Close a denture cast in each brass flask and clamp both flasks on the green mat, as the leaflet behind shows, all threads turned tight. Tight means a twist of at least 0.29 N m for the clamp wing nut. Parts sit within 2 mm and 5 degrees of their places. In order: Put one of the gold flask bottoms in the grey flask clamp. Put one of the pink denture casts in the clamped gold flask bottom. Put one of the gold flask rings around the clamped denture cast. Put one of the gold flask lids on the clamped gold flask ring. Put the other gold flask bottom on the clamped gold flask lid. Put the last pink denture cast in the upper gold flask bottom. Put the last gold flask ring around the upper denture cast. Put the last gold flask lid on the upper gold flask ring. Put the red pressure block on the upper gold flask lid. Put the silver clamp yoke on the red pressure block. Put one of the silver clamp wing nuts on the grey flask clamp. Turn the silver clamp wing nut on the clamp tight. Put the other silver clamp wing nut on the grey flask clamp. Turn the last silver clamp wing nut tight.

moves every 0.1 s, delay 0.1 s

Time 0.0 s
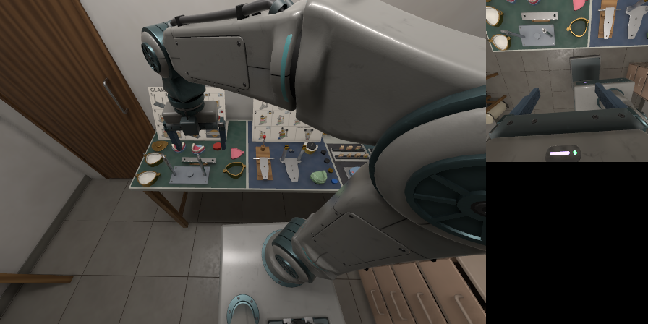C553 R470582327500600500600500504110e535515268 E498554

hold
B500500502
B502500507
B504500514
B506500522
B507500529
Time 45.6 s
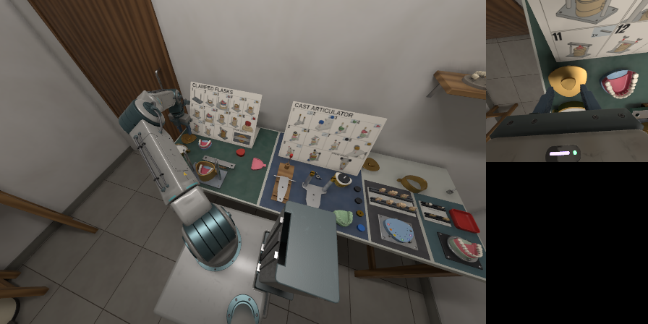C553 R412668433501600500594499466051e423578352 E426554

hold
hold
R502507500501497500500
R503515500501494500500
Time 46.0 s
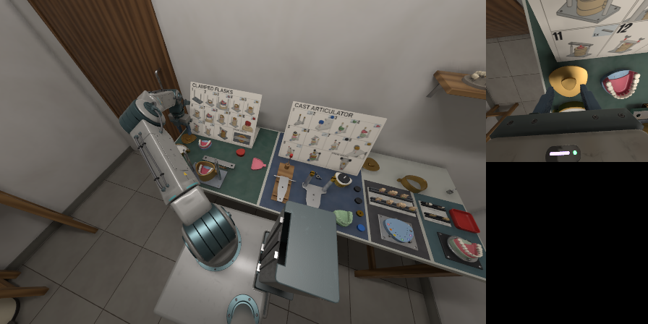C553 R412668433500600500594500466051e423578352 E426554

R502520500500495500500
R501520500500497500500
R500516500
R500511500
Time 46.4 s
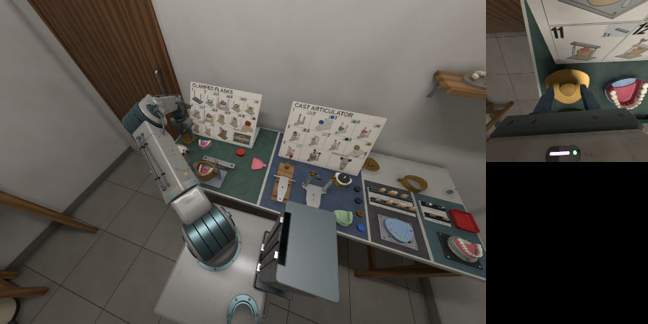C553 R413676433500600500596500472051e423581353 E426554

R500505500
hold
R500501500500500500460
R500501500500500500460
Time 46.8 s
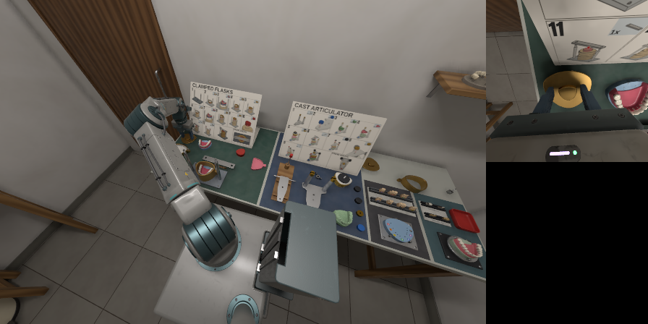C553 R413679433500600500596500472051e423582354 E426554

R500501500500500500460
R500501500500500500490
R500501500500500500490
R500501500500500500490
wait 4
R502488499
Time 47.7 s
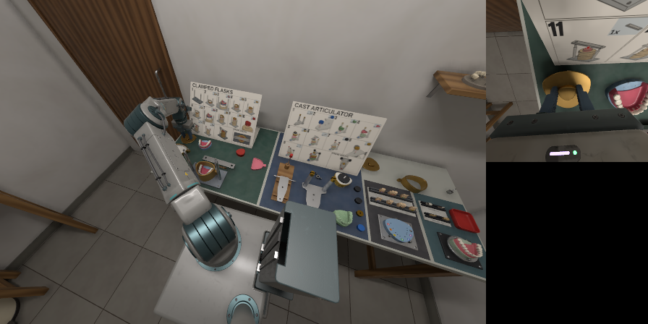C553 R413679433500600500596500472036e423582354 E426554

R506475497
R517464493e502472489
R528462487500501500500
R534465484
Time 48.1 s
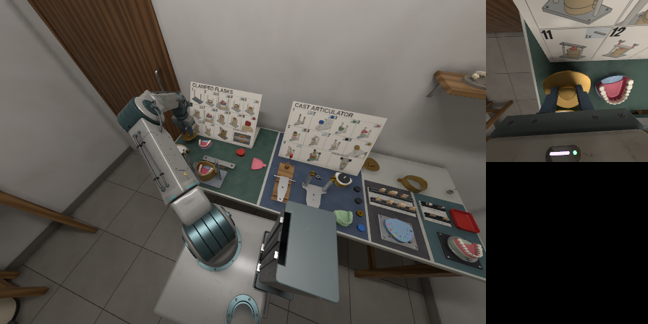C553 R418668431500600500596500472036e424575351 E426554

R536469480500501500500
R536474474
R533477468500502500500
R528482462
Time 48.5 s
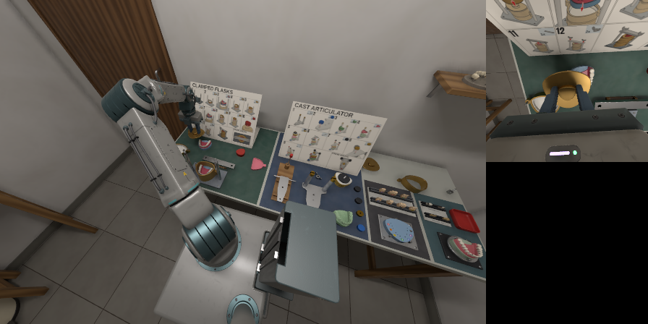C553 R433656421500600501596500471036e428559344 E426554

R524487457
R520491453
R516494451500501499500
R513497450
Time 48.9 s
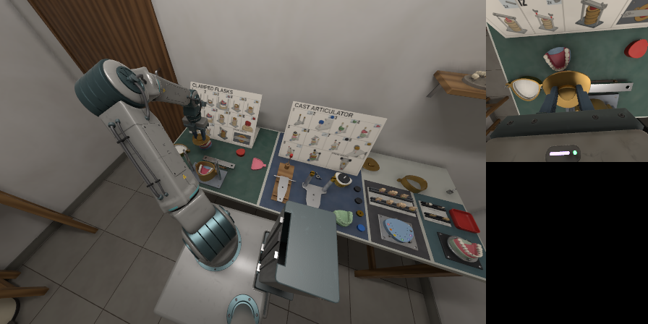C553 R443651402500600501595501469036e433544332 E426554

R512498450499501500500
R511499450e510479471
R510500451500501500500
R509504453
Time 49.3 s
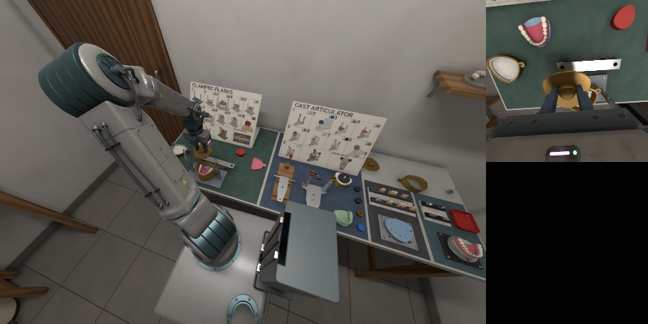C553 R448651381500600501595500468036e437533319 E426554

R509510459
R506518474
R502521489
R501514498
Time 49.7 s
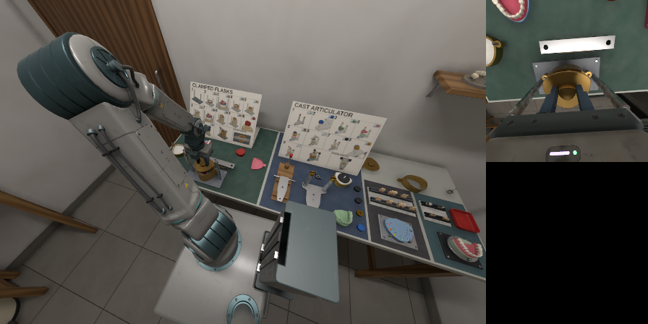C553 R451657367500600501595500468036e441528312 E426554

hold
hold
hold
R500499500
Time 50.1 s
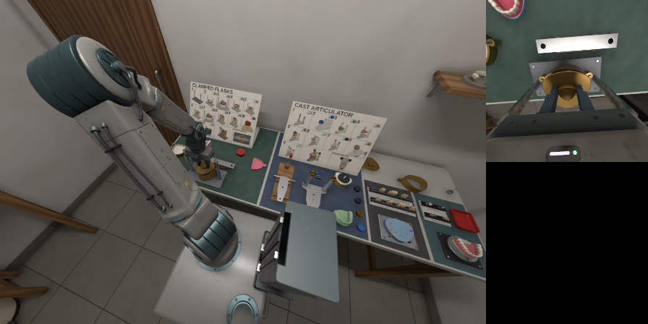C553 R452659367500600501595500468036e440530315 E426554

hold
hold
R499501500500501500500
R498502501
R498503501501500499500
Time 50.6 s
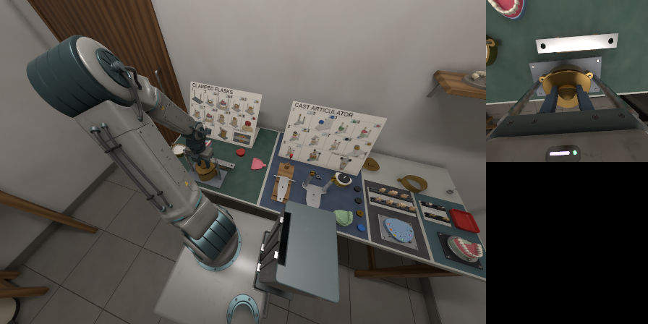C553 R451660366500600501594500467036e440530315 E426554

R499502500
R500502499500500500500
R501503500
R500503500
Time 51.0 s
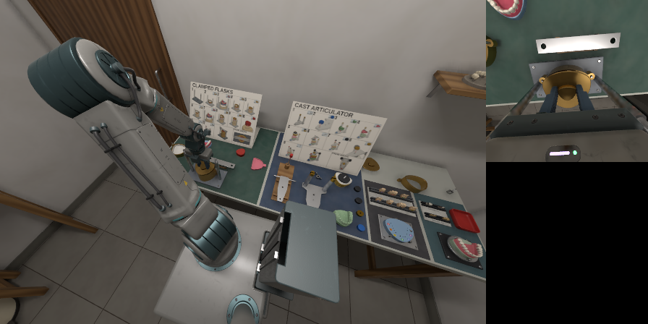C553 R451661367501600502594500467036e439531316 E426554

R500502500
R500502500
hold
hold
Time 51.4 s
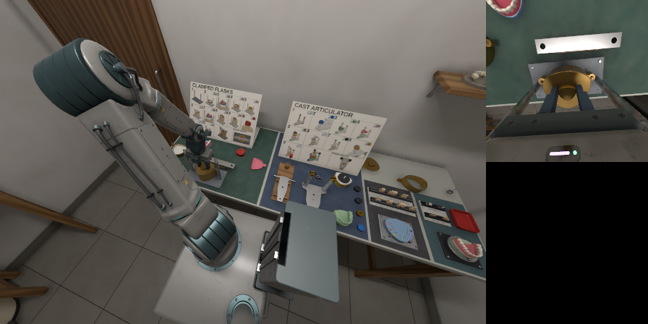C553 R451662367501600501594500467036e439531317 E426554

hold
hold
R500502500501500500510
R500502500500500500508
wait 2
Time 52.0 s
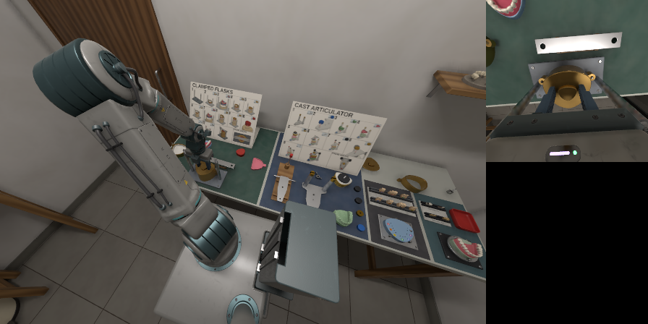C553 R451662367501600501594500467044e439531317 E426554

hold
hold
R500488500
R500475504
R501469517501498500500
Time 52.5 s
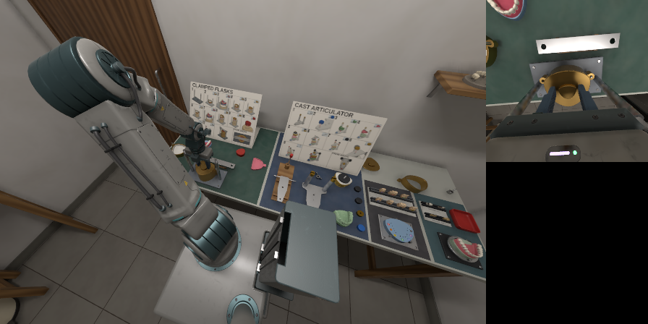C553 R451659367501600501594500467044e439530315 E426554

R501472533500496500500
R497484547500494500500
R492497551500492500540
R480506546500488500540
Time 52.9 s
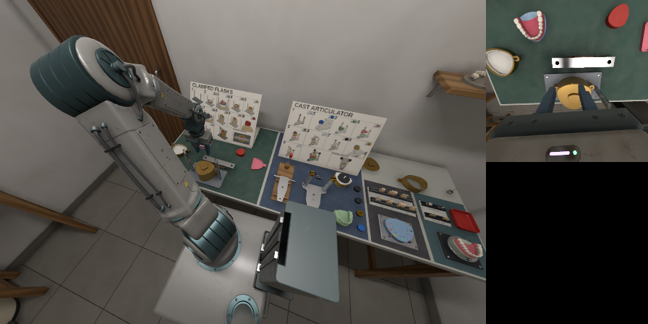C553 R450649382500600502596500474044e440530315 E426554

R467510538500484500540e480525525
R458512529500482500525
R453514523500482500500
R451514518500482500500
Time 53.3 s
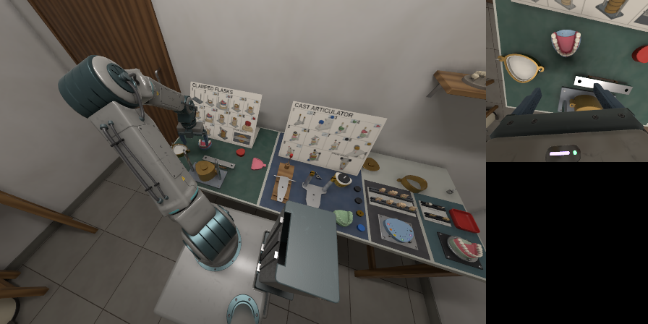C553 R436654398500600501600500497104e432540327 E426554

R450515515500481500500
R449515514500481501500
R453515513500482501500
R466516510500487500500
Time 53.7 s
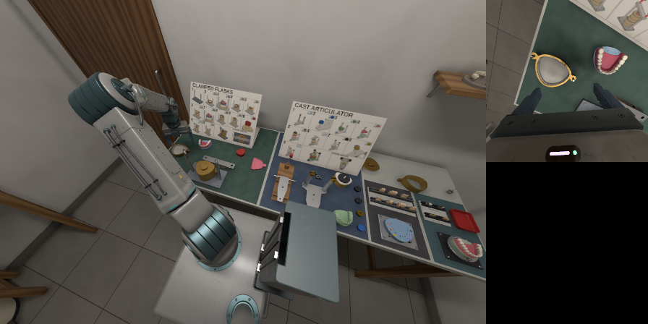C553 R414660404500600500597500525104e425550332 E426554

R479517506500493500500
R490512502500497501500
hold
hold
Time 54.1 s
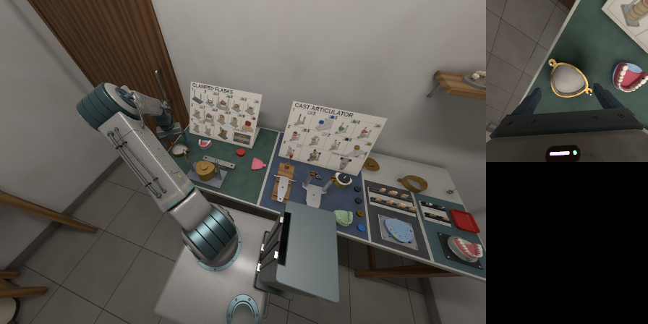C553 R406666406500600500594500535104e421557335 E426554

hold
hold
R503509499500499499500
R506519498
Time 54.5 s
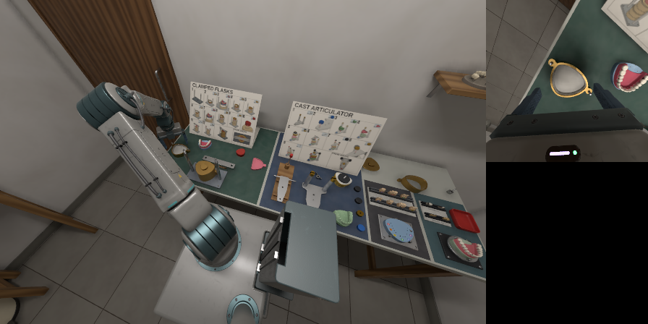C553 R406666406500600500594500535104e421557336 E426554

R504525498500499500500
R501525500
R500521500
R500516500
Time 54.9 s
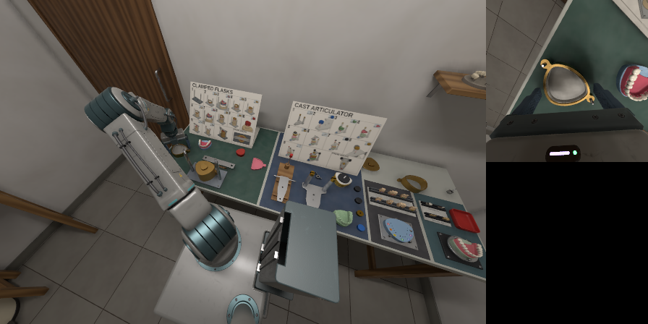C553 R407677406500600500593500536104e420561339 E426554

R500508500
hold
hold
R500500500500500500460
R501500500500500500460
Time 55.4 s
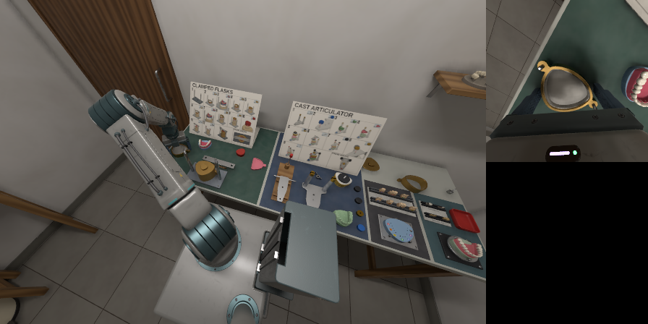C553 R407680406500600500593500536104e419564340 E426554

R501500500500500500460
R500499499500500500490
R500499499500500500490
R500499500500500500490
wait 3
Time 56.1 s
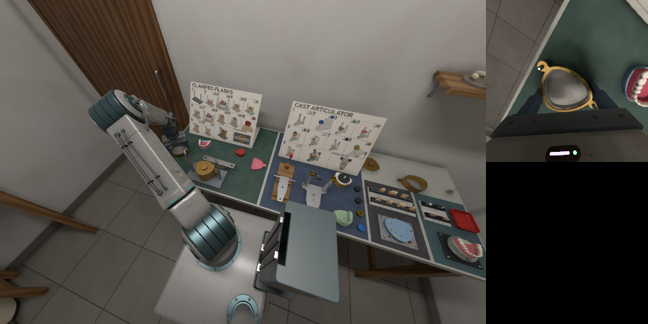C553 R407680406500600500593500536090e419564340 E426554

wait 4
R500498500
hold
hold
R501486499
R503473499e502484489
R510461497
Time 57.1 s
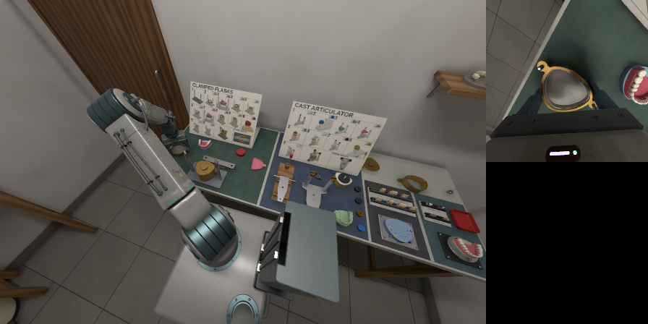C553 R408677405500600500593500536090e420563339 E426554

R519457494500499500500
R530462491
R539472489500498500500
R543483487500498500500
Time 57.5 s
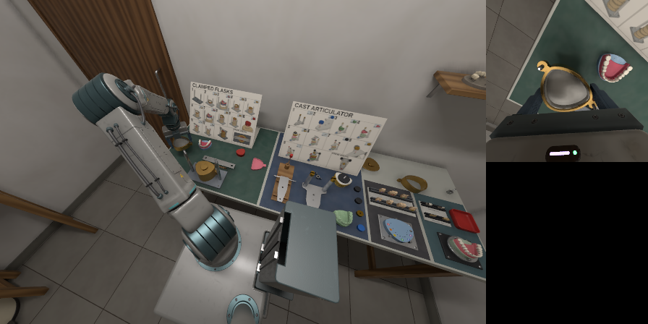C553 R417661403500600500593500537090e425551333 E426554

R546488486500498500500
R546491484500498500500
R545491482500498500500
R542492477500498500500
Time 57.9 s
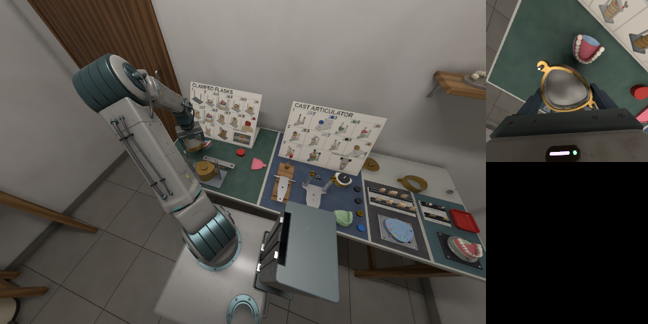C553 R437657396500600500592500540090e435541330 E426554

R538492471500498500500
R529494463500498500500
R518496457
R507497453500499500500e509483472
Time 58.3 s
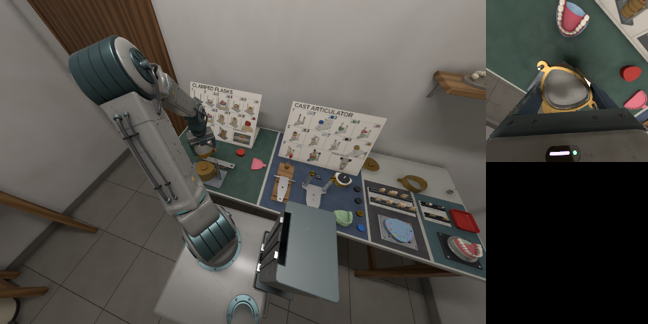C553 R452654383500600500590500543090e445532324 E426554

R501499454e506486472
R499505466e504493484
R500510481
R500508493
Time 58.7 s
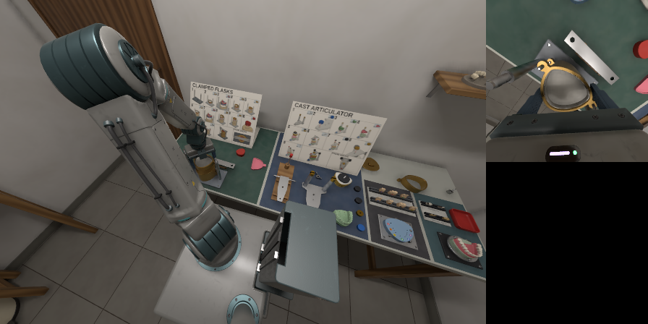C553 R453656367500600501590500543090e449526314 E426554

hold
hold
hold
hold
hold
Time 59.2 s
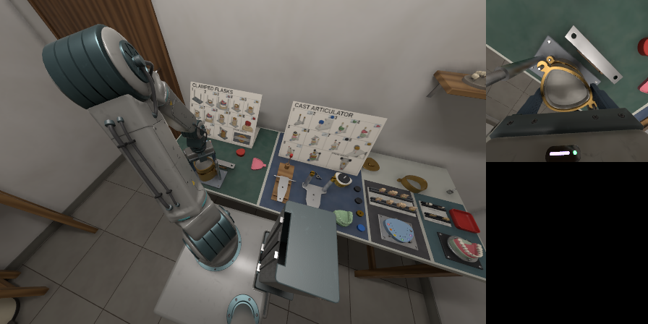C553 R453658365500600500590500543090e448526315 E426554

hold
hold
hold
R500499500
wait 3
R499500500501499500500
R498501500
R499502500
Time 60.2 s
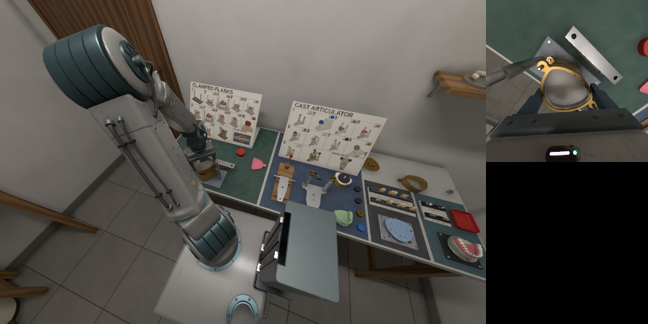C553 R452658365500600501590500544090e448527315 E426554

R500502500
R500502500
R500502500
R500504500
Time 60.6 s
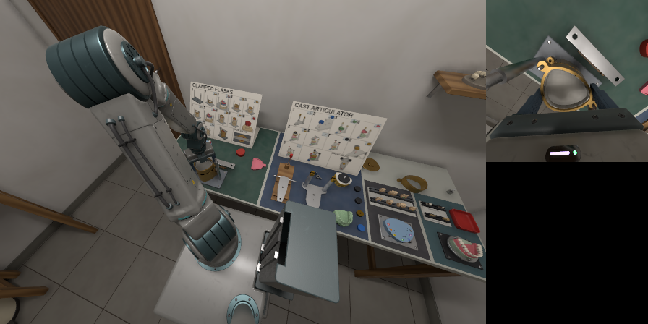C553 R452659365500600501590499544090e448527316 E426554

R500505500
hold
hold
hold
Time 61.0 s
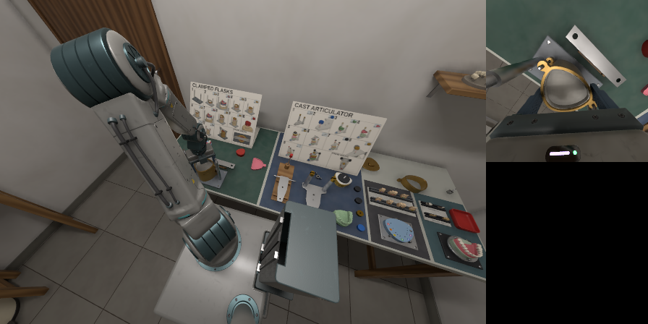C553 R452661366500600501590499544090e447528318 E426554

hold
hold
R500503500500500500510
R500503500500500500508
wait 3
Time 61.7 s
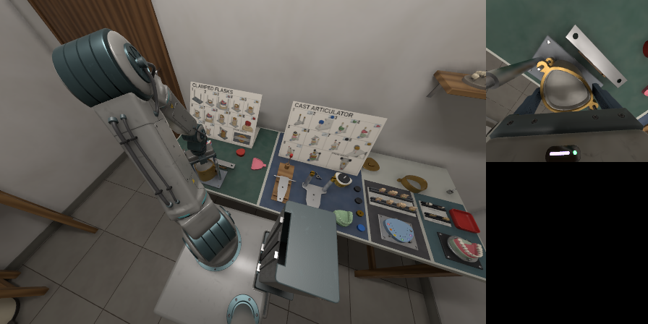C553 R452662365500600501590499544098e447528318 E426554

hold
hold
R500489500
R500479500
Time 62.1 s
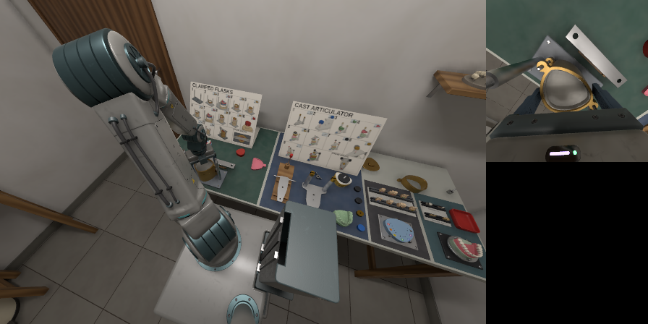C553 R452662365500600501590500544098e447528318 E426554

R500473501
R501474505
R504480521499502499500
R507488538499504499492
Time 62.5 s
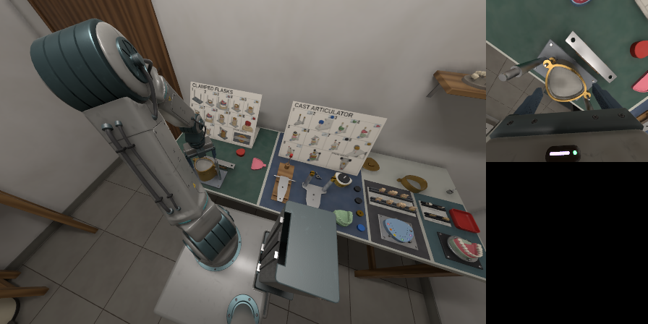C553 R452650368500600501590500544098e450524311 E426554

R508496550500505500500
R507501554500506500500
R501507554500510500500
R492513552500514500500
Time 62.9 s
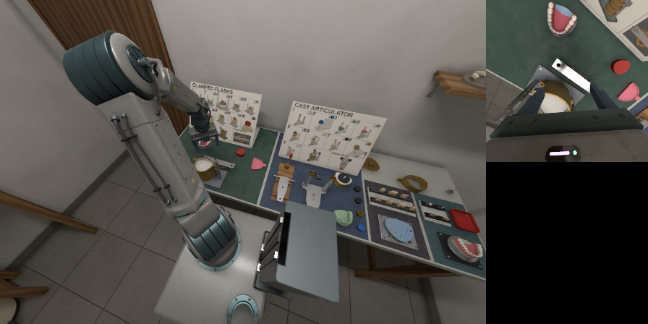C553 R455649389501600500593499536090e447530322 E426554

R484518549500518500500
R480521546501520500500
R476524543501522500500
R475525539500522500500
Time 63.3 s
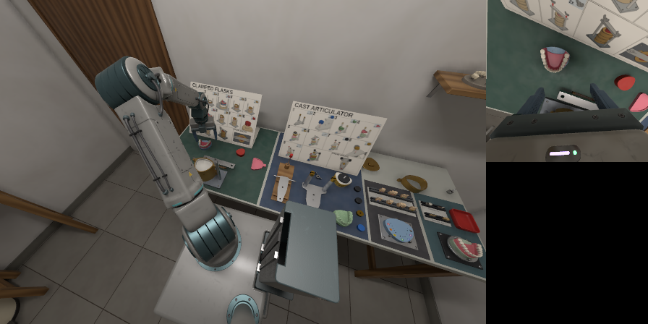C553 R448657409501600500600499509090e439545337 E426554

R480525529500516500500
R488522517501510501500
R495513507
R499504502
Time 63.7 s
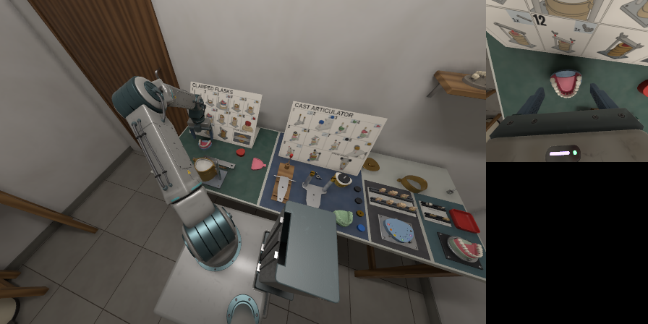C553 R441667420500600499599500488090e433559347 E426554

Re496502499
hold
hold
hold
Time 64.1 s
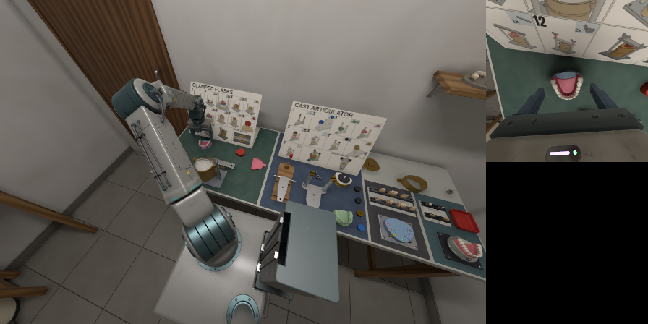C553 R441668420500600500599500488090e432561347 E426554

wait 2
R500512501
R500523502
R500524501
R500518500
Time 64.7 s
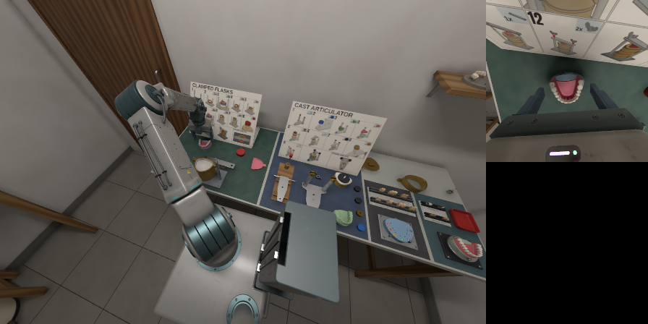C553 R441673421500600500599500488090e432563349 E426554

R500510499
hold
hold
R500499500500500499460
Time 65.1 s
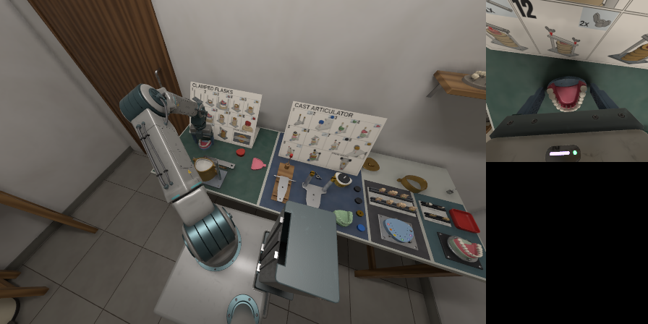C553 R441678421500600500599500488090e431566351 E426554

R500499500500500499460
R500500500500500500460
R500500500500500500490
R500500500500500500490
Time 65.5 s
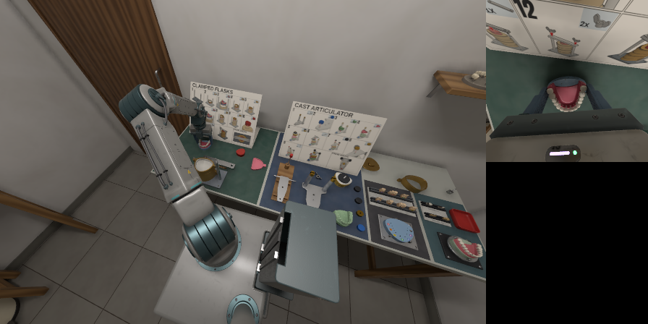C553 R441677421501600500599499488075e431566351 E426554

R500500500500500500490
hold
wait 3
R500487499
R501472496
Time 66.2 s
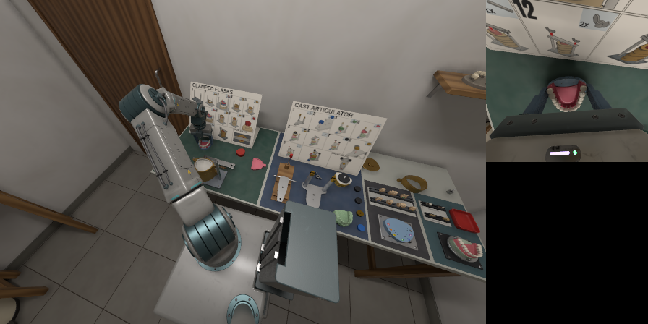C553 R441677421501600500599499488075e431566351 E426554

R502460490500501500500
R503456482500502500500
R505459472500503500500
R507466463500504500500
